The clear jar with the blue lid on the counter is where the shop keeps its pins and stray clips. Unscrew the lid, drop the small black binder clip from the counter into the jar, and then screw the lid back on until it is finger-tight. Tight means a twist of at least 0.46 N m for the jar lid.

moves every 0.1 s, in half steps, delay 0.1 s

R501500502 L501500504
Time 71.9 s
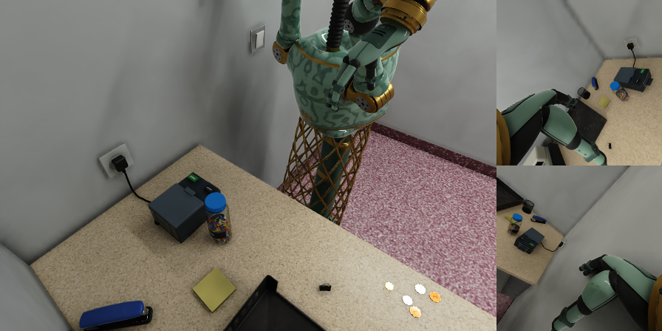C545 R486556482500600500417500444081t513490603i518589604m503590605e535551478 L548568356500600500583500556080t513510603i518411604m503411605e564554411

R503504490500498496500 L499506498498500501500
R505508474502496489500 L496516489494498502500t500499500i500501500m500501500
R507514450504492481500 L488528475489494504500
R510522425505488474500e491506486 L480540465485492506500
R508518437504490477500e493502494 L484536470489494504500
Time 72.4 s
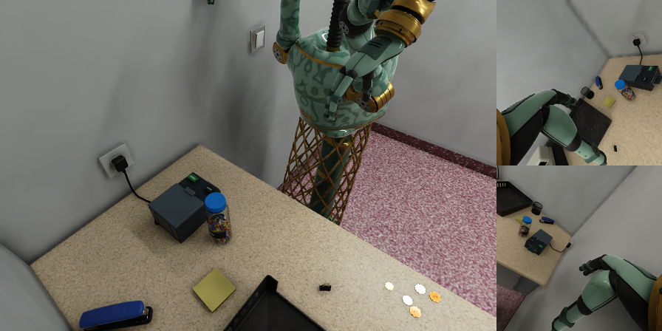C545 R487560471514599504421513440081t513490603i518589604m503590605e533552475 L545574350497600493581507558080t513509603i518412604m503411605e560556412

R505506474e496500500 L495516487494498502500e502498506
R506502500 Lt500498501i500501501m500503500e518490508
R510508481499496492500e494502500 L498512494493498503500t500500501i500500501m500501500
R510518443502490478500e479502502 L485538472486494508500t500498501i500502501m500502500
R509528411506488470500e465504498 L471558451480492510500t500499500i500501500m500499500e482510498
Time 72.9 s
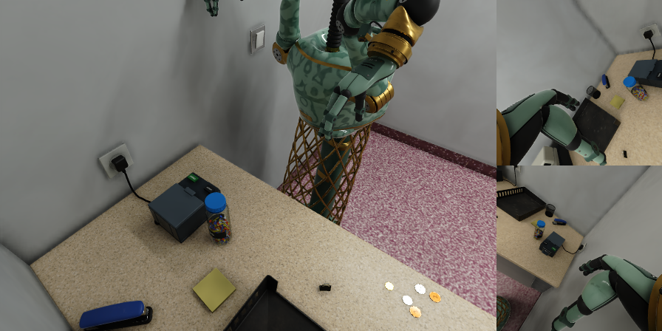C545 R490562461526596506427524436081t513490603i518589604m503590605e531552475 L543580345494599485579514560080t513508604i518413605m503413605e560556414

R508536396507486467500e455508494 L465564443479490508500i500501500m500501500e486508497
R512536397498486473500e465510492 L466562445479490508500e481512490
R519534403485486484500e488506490 L469560448478490509500t500499500m500502500e479516484
R524536407477486490500e501506491 L474558454476490509500i500498499m500501500e478518481
R528536410476486492500e494506490 L474558459475490512500i500496499m500501500e483516477
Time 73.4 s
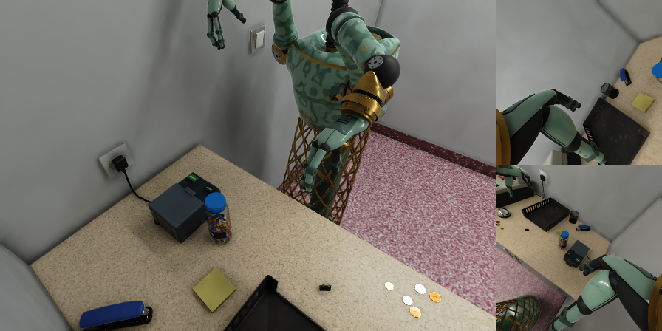C545 R493572432545589507444535425081t513490603i518589604m503590605e526554473 L532597328489593465571532562078t513507604i518418606m504414605e555559411

R526538411477486491500e484510487 L467558465475488512500i500498499m500501500e486516473
R521542410477486491500e478514481 L461558472474488510500e472528477
R513534433483492494500e481512484 L469542480481492507500e481520477
R502516471 L485518493491496504500e516494479
Le539476479
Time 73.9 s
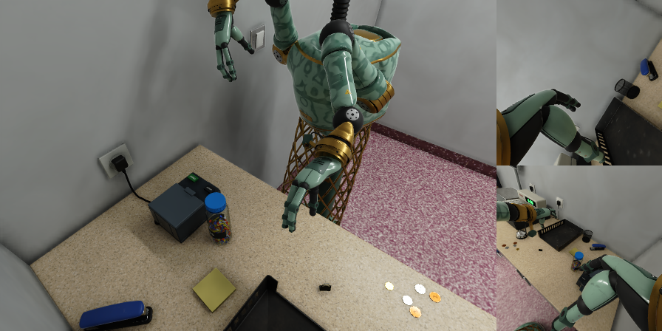C545 R498580412550587499453526416081t513490603i518589604m503590605e523556470 L524610320486584448563549561078t513506604i518416605m504415605e554561406

Le545476477
Le541482474
Le535488474
Lt500499500i500501500m500501500e529494474
R502518478495494498500 L485512499494498502500
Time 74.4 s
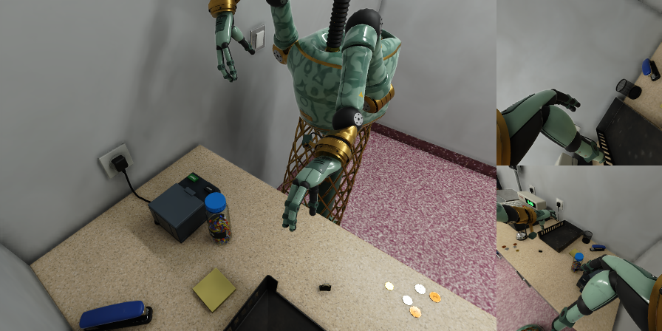C545 R499580413550587498453525416081t513490603i518589604m503590605e523556470 L525609321485584447562549561077t513506604i518416605m504415605e565556401

R510540443485490495500e474518482 L469528497485494506500t500498500e435536503
R513558422479490491500e469522480 L459536499490500502500m500501500e444538494
R512564420475494486500e466526479 L461532504504512494500i500501500e487518473
R516568425473500480500 L466524511515520490500m500502500e520504458
R521574432472504478500 L470518516517522489500t500499500m500501500
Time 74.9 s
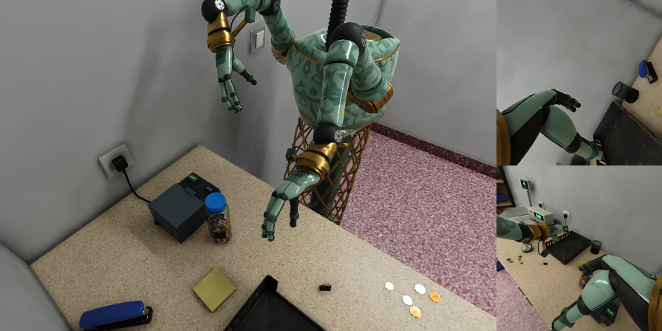C545 R501595392560579486461514409081t513490603i518589604m503590605e516561465 L514618320484584448567548557074t513504604i518418605m504417605e558561397

R518580440472506478500 L470514522517522489500i500501500m500502500
R511586444472506477500 L466512528517522489500t500499500m500501500
R505588451471506475500 L459510533517522487500m500501500
R501588459473508474500 L455508539517522487500t500499500m500501500
R500584468474508476500 L457506544517522489500i500501500
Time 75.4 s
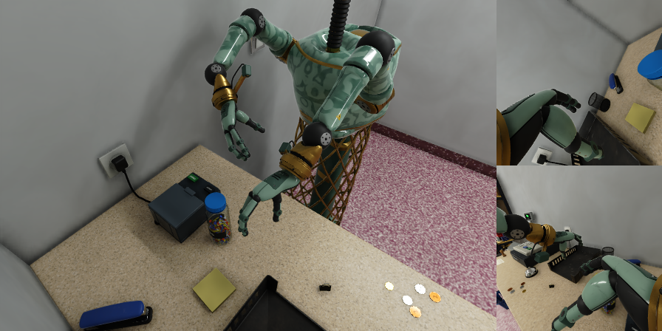C545 R505617375574557465458500409081t513490603i518589604m503590605e502576460 L504622328486593466583530548071t513503604i517419605m504418605e568563386

R502578478475510475500 L458504548517522489500t500498500m500501500
R502572489478514476500 L462504551517522489500i500501500m500502500
R499566498482518475500 L462504553517522489500m500501500
R497562510484520474500 L461504554517522489500i500501500m500502500
R495558519484520474500e477586519 L458504552517522489500t499499500m500501500
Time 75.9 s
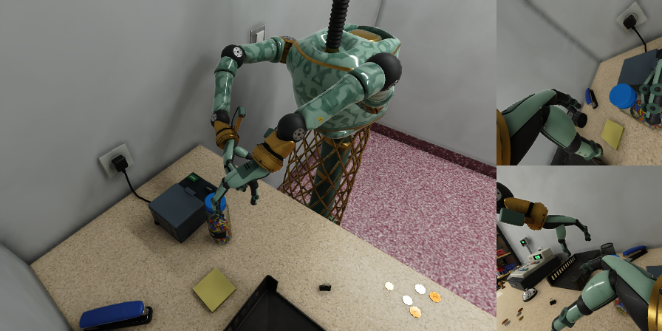C545 R504636370579529445444495417081t513490603i518589604m503590605e489601462 L492623341492598484594513533068t513501604i517420605m504420605e567570378

R492556524486520473500e487582518 L457504551517522489500i500501500m500501500
R491554527486520473500e495578521 L459506550517522489500m500501500
R493550526485520478500 L468506544514518492500i500501500
R498542522487516482500 L479504534510514494500
R502526516492510486500 L490502523
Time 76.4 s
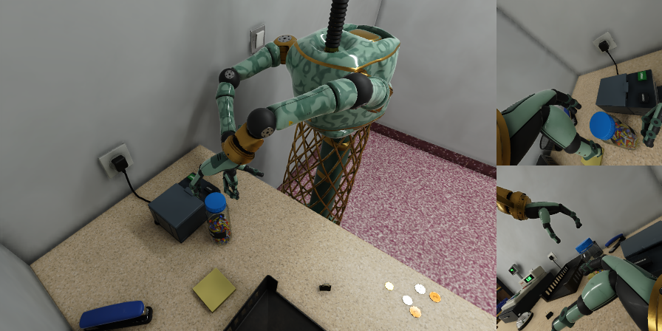C545 R500650375571503429429499429081t513490603i518589604m503590605e488621468 L482624352500600499599501516066t512500604i517422605m504421605e556580378

L501502513502502499500
L505500507
hold
hold
hold
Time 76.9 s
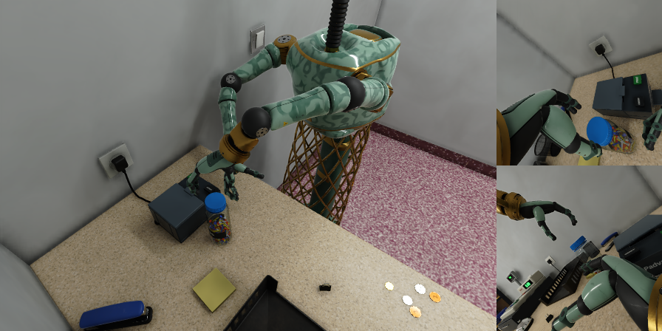C545 R500651376570500428428500430081t513490603i518589604m503590605e488623469 L481624353500600500599500515066t512500604i517422605m504422605e555580378

R502498506 L505500507
R504496509 L508500510
L508500510
hold
R504498505 L505500507
R504498505
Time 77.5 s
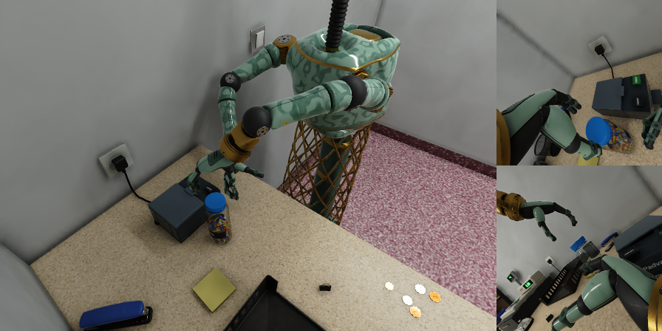C545 R501651376570500428428500430081t513490603i518589604m503590605e488622469 L482624354500600500599500515066t512500604i517422605m504422605e556580378

hold
L504508505500502500500
L504520505500508500500
L503528503500512500500
L503536501500512500500
L503536503498510501500
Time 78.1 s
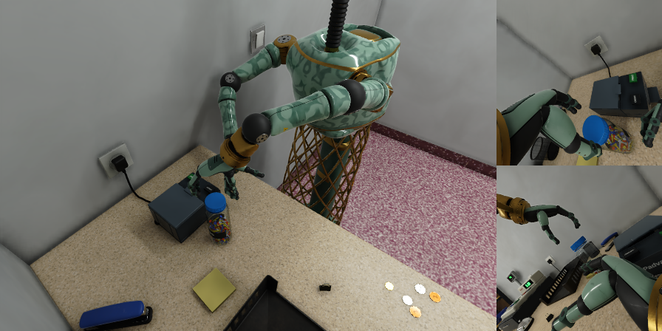C545 R501651377570500428428500430081t513490603i518589604m503590605e488622469 L481629353500600501600500509066t512500604i517422605m504422605e555584376

L504530505498506501500
L505524507
L505520507
L507516506
hold
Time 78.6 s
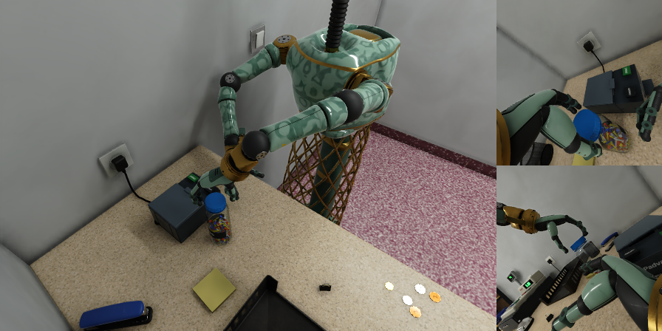C545 R501651376570500428428500430081t513490603i518589604m503590605e487622469 L481637353500600500600500505066t512500604i517422605m504422605e555587375

L505500507
Lt500495500i500504500m500504500
Lt500494500m500505500
Lt500494500i500504500m500505500
Lt500494500i500504500m500505500
Lt500495500i500504500m500505500
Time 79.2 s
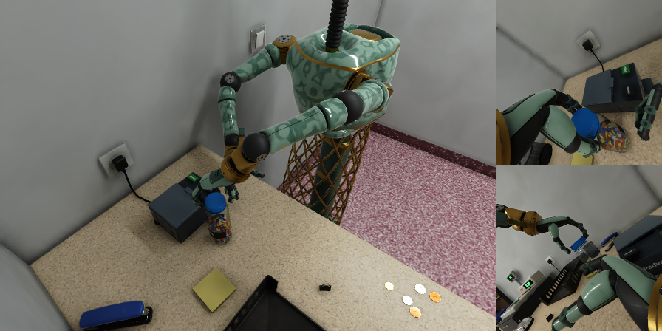C545 R501651376570500428428500430081t513490603i518589604m503590605e487622469 L481637353500600500600500505055t513494604i517426605m504427605e555587375

Lt500495500i500504500m500505500
Lt500495500i500504500m500505500
Lt500495500i500505500m499500500
Lt500501500i500505500
Lt501493500m500503500
Lt502475495i500515497m501510498
Lt504460487i500524494m501514497
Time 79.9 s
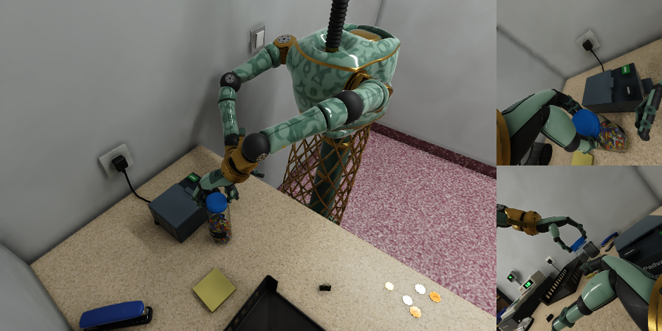C545 R501651376570500428428500430081t513490603i518589604m503590605e487622469 L481637353500600500600500505044t513489604i518433605m503432605e555586375

Lt504457483i499527492m500516495
Lt504457482i499529491m500518495
hold
hold
hold
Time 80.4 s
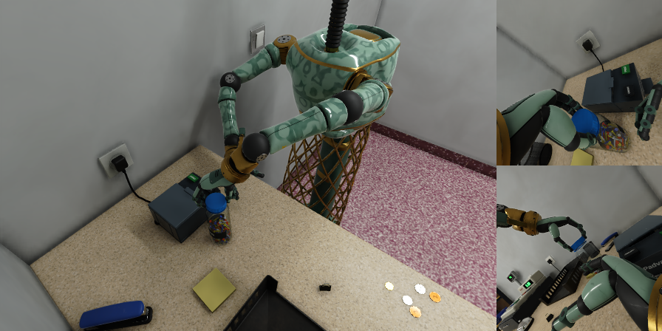C545 R501651376570500428428500430081t513490603i518589604m503590605e487622469 L481637353500600500600500505041t513487604i518433605m503432605e555586375

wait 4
L507498506
hold
hold
hold
L507490508
L512482508
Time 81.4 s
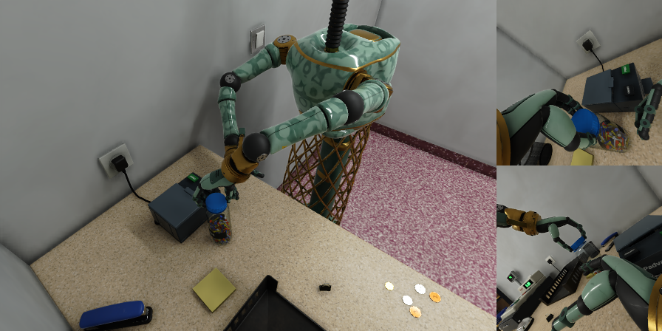C545 R501651376570500428428500430081t513490603i518589604m503590605e487622469 L481637353500600500600500505041t513487604i518433605m503432605e555586375

L528484506
L545490504500502500500
L558494506500504500500
L565498507500504500500
L567498513500504500500
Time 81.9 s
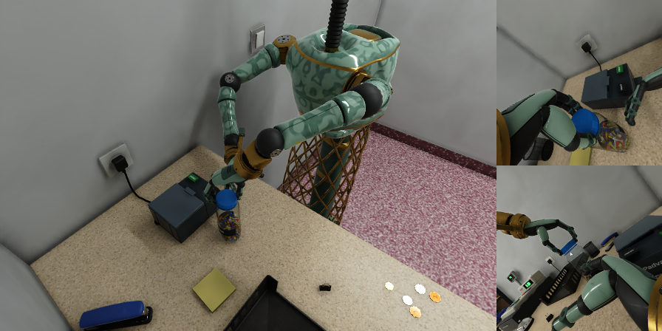C545 R501651376570500428428500430081t513490603i518589604m503590605e487622469 L492634353500600500600500503041t513487604i518433605m503432605e568579371

L564498521499504498500
L558500534499504498500
L551500543500506500500e544490498
L545498545e536492499
L537500541501504497500
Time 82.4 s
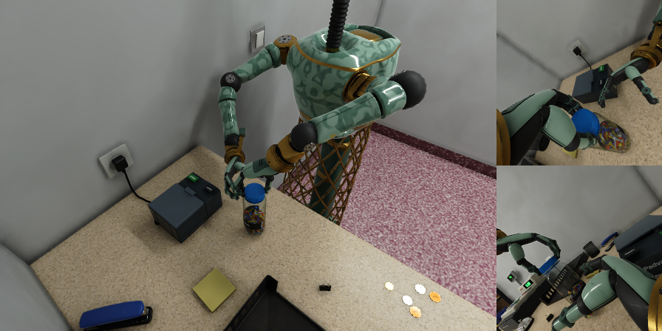C545 R501651377570500428428500430081t513490603i518589604m503590605e487622470 L507634360499600500600501499041t513487604i518433605m503432605e583573371

L527504530
L516508520
L507512512
L503514507
L501508504
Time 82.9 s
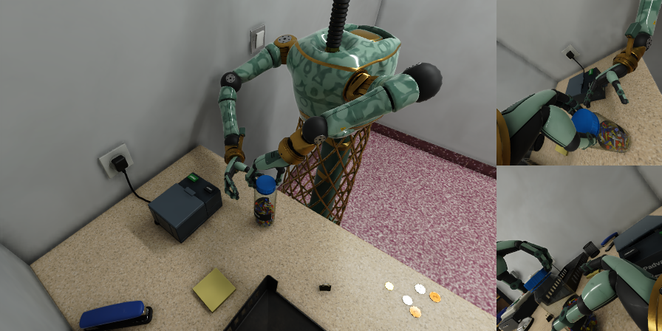C545 R501651377570500428428500430081t513490603i518589604m503590605e487622469 L512637365500600500600500497041t513487604i518433605m503432605e585571372

hold
hold
hold
hold
hold
R514500492
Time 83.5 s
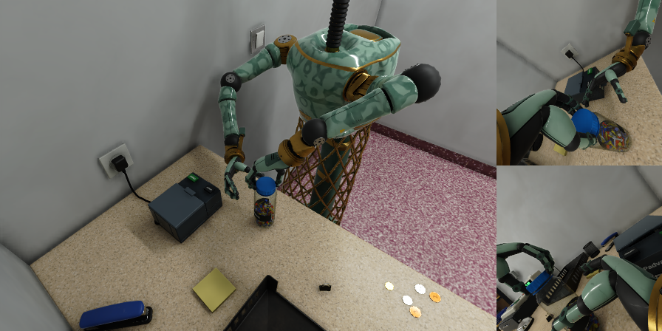C545 R501651377570500428428500430081t513490603i518589604m503590605e488622469 L512637365500600501600500497041t513487604i518433605m503432605e585572371

R527500481
R537500469
R543500462
R544500464
R537500469
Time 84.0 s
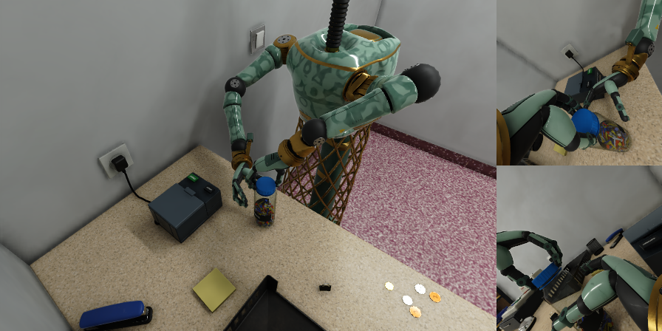C545 R509651368570500428428500430081t513490603i518589604m503590605e494626461 L512637365500600501600500497041t513487604i518433605m503432605e585572371

R529498476
R525496482
R519498488
R513498495
hold
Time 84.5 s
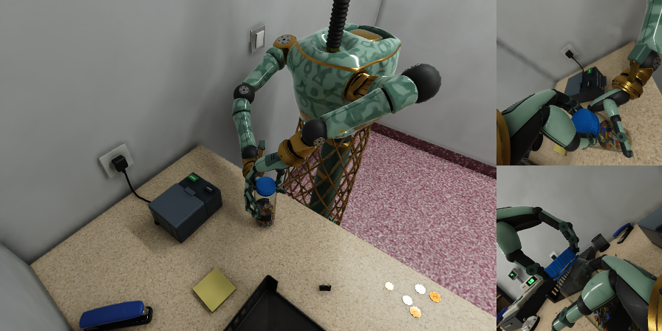C545 R516651361570500428428500430081t513490603i518589604m503590605e499627456 L512637365500600501600500497041t513487604i518433605m503432605e585571372

R504498505
hold
Rt500505501m500495500
hold
Rt500505501m500495500
Rt500506500m500495500
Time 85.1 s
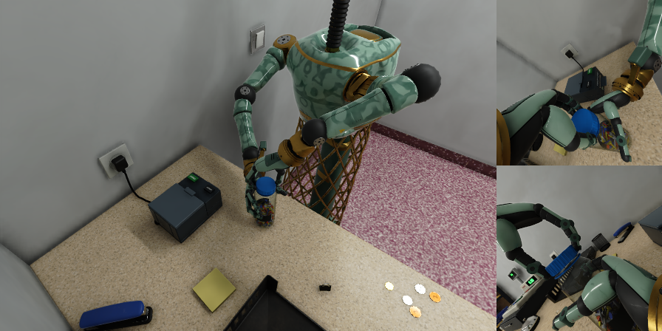C545 R516651361570500428428500430081t513494604i518589604m503585605e500627456 L512637365500600501600500497041t513487604i518433605m503432605e585571372

Rt500505500m500495500
Rt500505500m500495500
Rt500505500m500495500
Rt500505500m500495500
Rt500505500m500495500
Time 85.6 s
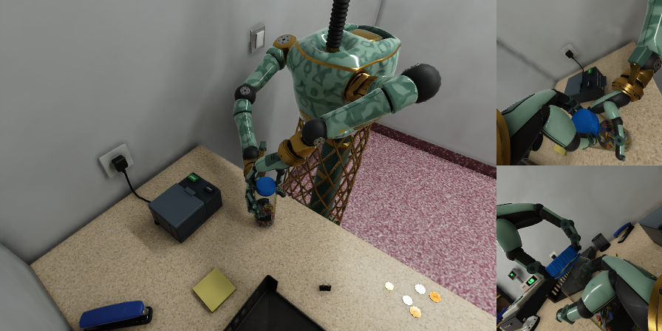C545 R516651361570500428428500430069t513502605i518589604m504578605e500627456 L512637365500600501600500497041t513487604i518433605m503432605e585571372

Rt500506500m500495500
Rt500506500m500495500
Rt500505500m500495500
Rt500504500m500495500
Rt500504500m500495500 Lm502518495
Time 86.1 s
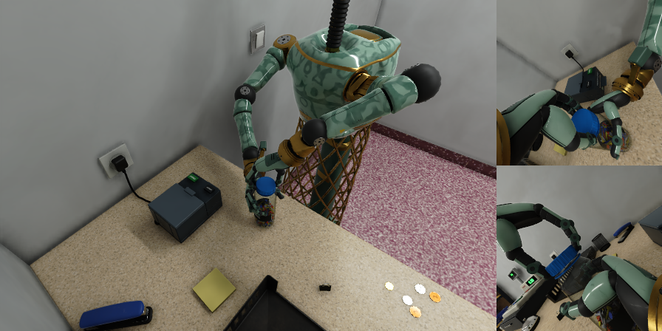C545 R516651361570500428428500430058t513509605i518589604m504570605e500627456 L512637365500600501600500497041t513487604i518433605m503432605e585571372

Rm500495500
Rt500498500m500495500
Rm500495500
Rm500495500
Rm500495500
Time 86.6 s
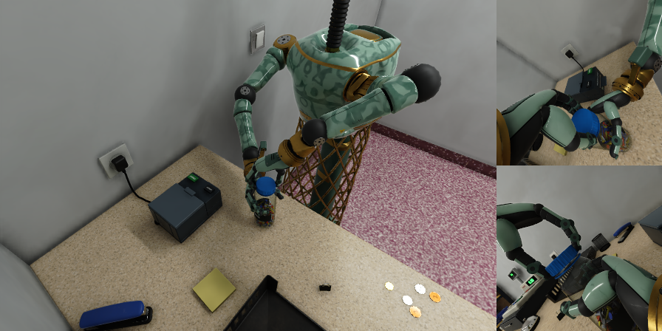C545 R516651361570500428428500430054t513509605i518589604m504563605e500627456 L512637365500600501600500497041t513487604i519433605m504432605e585571372

Rm500495500
Rm500495500
Rt500507500i500495502m500498499
Rt501524496i499483504m500493497
Rt503539488i499473504m500488495
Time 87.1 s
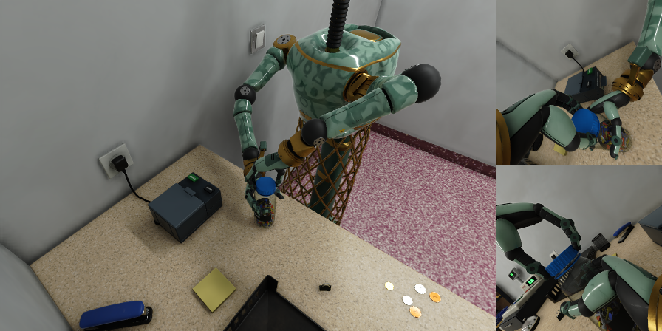C545 R516651361570500428428500430046t513513604i518585606m504558605e500627456 L512637365500600501600500497041t513487604i519433605m504432605e585571372

Rt504540485i499472502m500485494
R502502506t503536486
Rt503534488i500478501m501486494
Ri500482501m501486494
R502502506 Lt505458482i498530491
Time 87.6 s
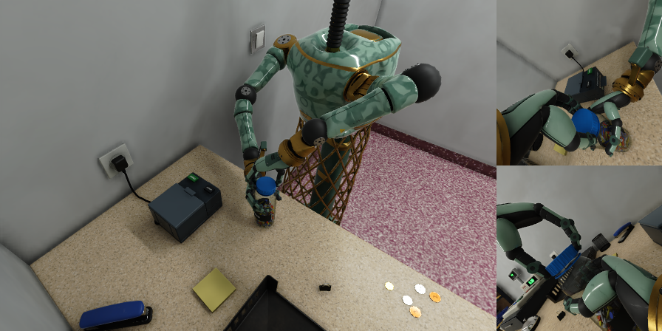C545 R516651361569500428428500431037t514517603i518577607m504556604e500628456 L512637365500600500600500498041t513487604i519433605m504432605e585571372

L501500504
L501500504500502500500
hold
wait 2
Le505520485
Le510534477
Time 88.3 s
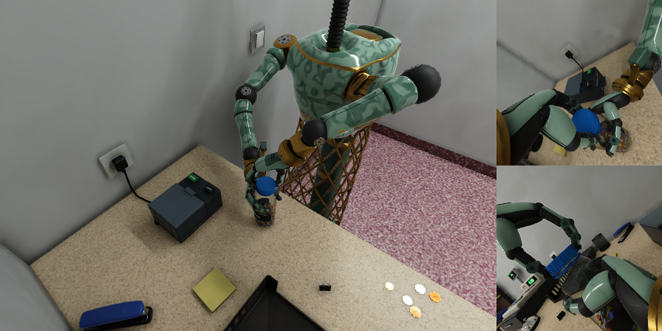C545 R516651361569500428428500431037t514517603i518577607m504556604e500627456 L512637366500600501600500497041t514487604i518433605m504432605e586573370

Ri499483501m500487495 Le510538477
L501500504e507536480
Le505536481
R502502506498504501500 L501500504500490500500e506522489
R501502504498512501500 L501500504500476500500e499496503
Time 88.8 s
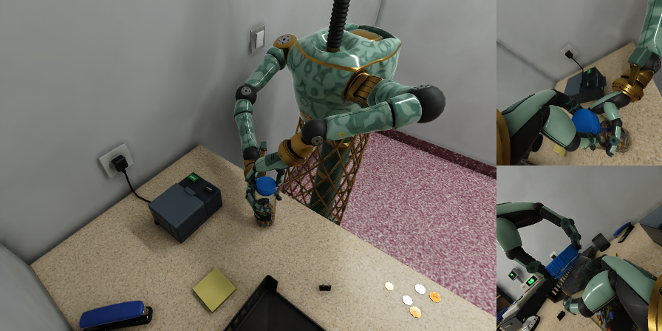C545 R516651361569500428428500431037t514517603i518577607m504556604e500628456 L512637365500600501600500498041t514487604i518433605m504432605e589581365

R500500504500520500500 L501500504498462501500
R498500505500526500500 L501500502498450501500
R498500505500528500500 L501500502500438500500e472456528
R498500505500528500500 L501500502502424499500
R495500504500530500500 L501500502502414499500
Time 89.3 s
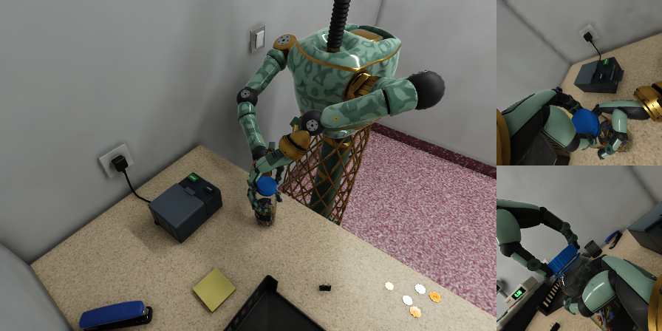C545 R516651360553500415415500447037t514517603i518577607m504556604e501632458 L513637365500600500591500542042t513487604i519434605m505432605e583570373

R493500505500530500500 L501500502500410500500
R493502505500530500500t501534488i499484501 L503500501498406501500
R493502505500532500500m500488496 L502500499498406501500
R493502505500532500500 L503500501500406500500
R493502505500530500500 L504500500501406502500e433514532
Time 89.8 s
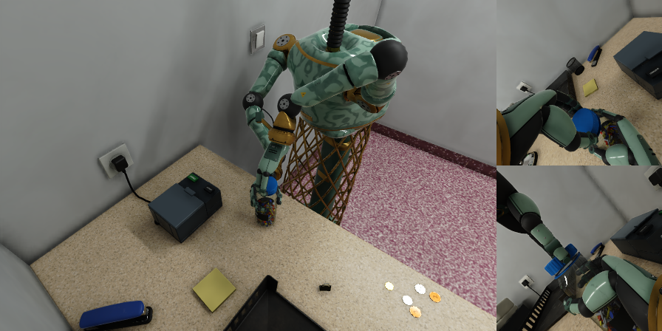C545 R514651359527500404404500473037t513517603i518576607m504556605e508635454 L512637365500600500526500596041t516487604i519434605m505433605e565564385

R493502505500528500500 L504500500498414501500
R493502505500524500500 L505500502500434500500
R493502505500516500500 L503502503500458500500t501474494i498517497m500509498
L503502503500480500500t500497500i500501500m500501500
Lt499501500i500499500m500498500
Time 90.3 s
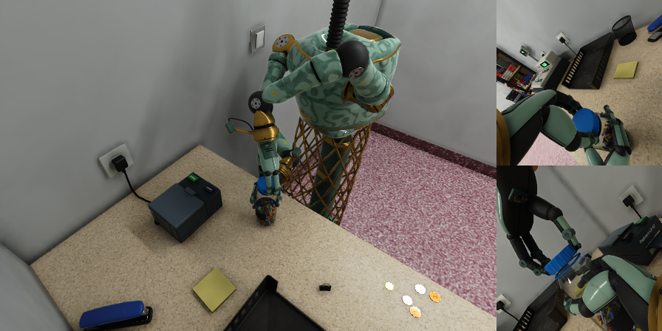C545 R513651359507500400400500493037t513517603i518576607m504556605e514637451 L513637365500600500467500594042t517488604i518433605m504433605e555568390

L503502503t499502500i501497500m500497500
Rt502533489i499486501 Lt499502500i500496500m500496500
L501502504500500500500t498507499i500493500m500493500
Lt496510499i499491500m500491500
Lt496508500i499495500m499495500
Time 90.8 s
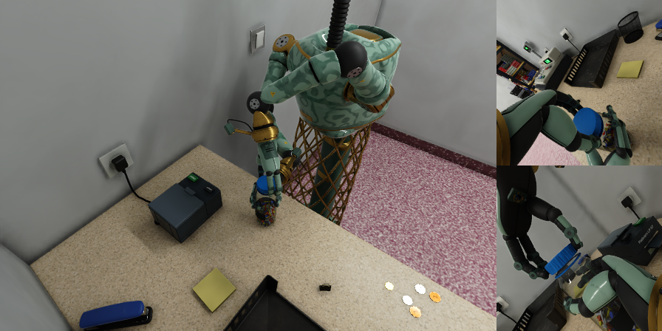C545 R513651359507500400400500493037t514517603i518577607m504556605e514637452 L513637365500600500465500594056t516495604i519427606m504427605e555568390

Lt498502501i499499500m499499500
L501500502t499498501
R500502504498496501500 L501500502500510500500
R500502504500488500500 L500500504500530500500e517494487
R501502504501478502500 L501498504500554500500
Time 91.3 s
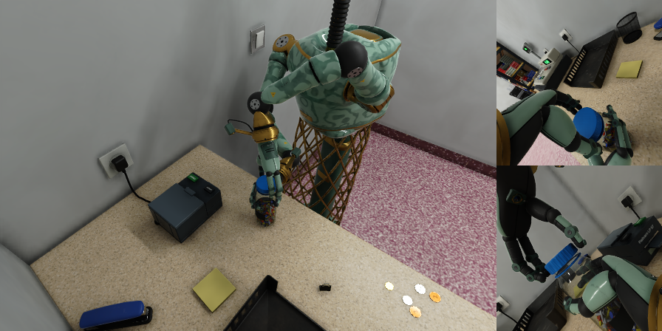C545 R513651359510500400400500490037t514517603i518577607m504556605e512636452 L513637365500600500472500596062t513499605i518424606m503424605e557567389

R501502504501470502500 L501498502500580500500
R503502503500464500500 L501500504500596500500e566492460
R505500502498462501500 L501500504500600500500
R506500504498462501500 L501498504500600500500
R504500505500460500500 L501498504500602500500
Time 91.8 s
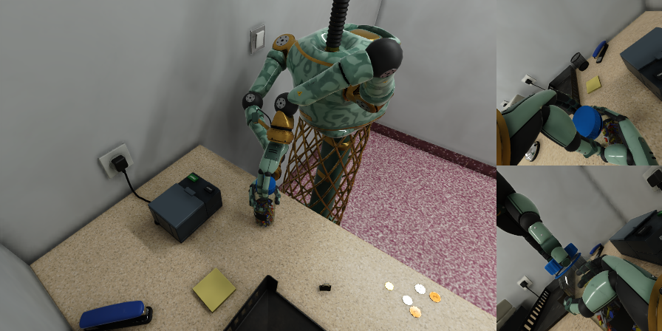C545 R514651360539500408408500461037t513517603i518577607m504556605e503633456 L513637365500600500552500586062t513498605i518424606m503424605e576565379

R505502507500462500500t502532490m500489496 L502500506500598500500e562540450
R503502507500468500500 L502498506500586500500
R501502508502470499500 L500498504498578501500i500501500m500502500e535558457
R502502510502474499500 L500500504498570501500t500497500i500503500m500503500
R501502508500478500500 L500500504500558500500
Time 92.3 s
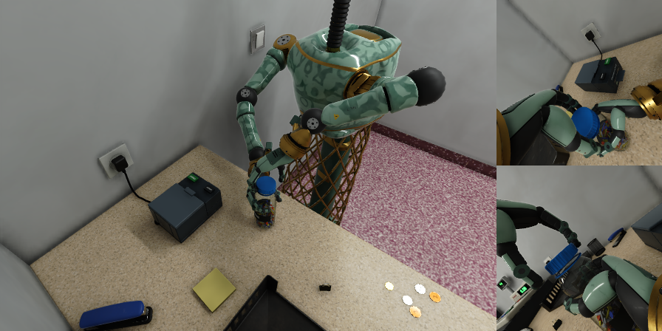C545 R516651360566499425425500434037t513517603i518577607m504557605e500629457 L513637366500600500598500519061t513498605i518425606m503425605e589578367

R501502508501486502500 L500500504500536500500
Lm500501500
R500502506500498500500 L500500504498502501500t500486499i500509499m500506499
Lt500501500i500500499m500502500
L501500504t500498500i500500499
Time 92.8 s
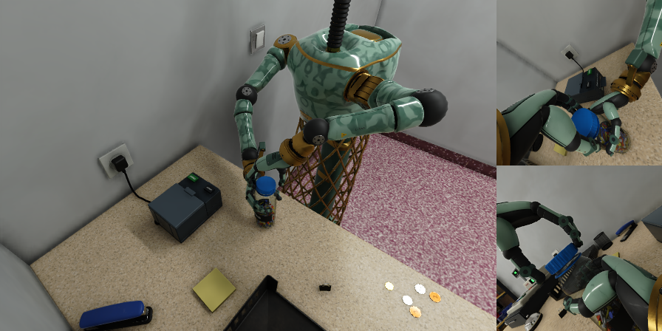C545 R517651361572499431431500428037t514517603i518577607m504557605e501627455 L513637366499600500600501497048t513490605i518430605m503429605e589581366

Lt500497500i500498500m500499500
Lt500497500
Lt500497500
Lt500496500
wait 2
Lt500489498i500510500m500505500
Lt502472492i499521497m500511498
Lt504459483i499529493m500517496
R500502506500506500500 L501500504500486500500t504460483i499528493
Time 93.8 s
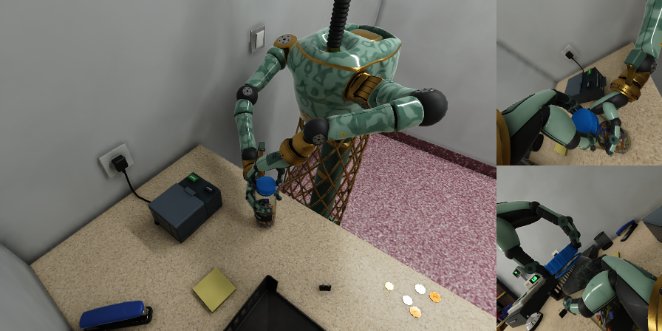C545 R516651361572499431431500428037t514517603i518577607m504557605e501627455 L513637366499600500600501497042t513485605i518431605m503429605e589581366

R500502506500514500500 L501498504499466498500t504459481i499530492m501518496
R500500506501522502500 L501500504499446498500e483458524
R498500507501528502500 L500500504500430500500
R497500508498530501500e512532510 L500500504500420500500e457450540
R496500506498530501500 L501500502500414500500
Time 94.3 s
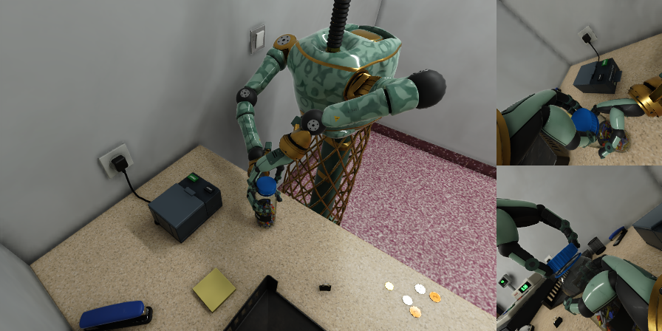C545 R516651360559500419419500441037t514517603i517577607m504557605e501633459 L513637366500600500591500541041t514484604i518431605m503429605e583569374

R496500506500532500500 L501500502500414500500
R494502507500534500500 L501500502500414500500
R493502505500534500500 L502500499500412500500e434492536
R493502505500532500500 L503500501500414500500
R491502505500532500500 L503500501500414500500
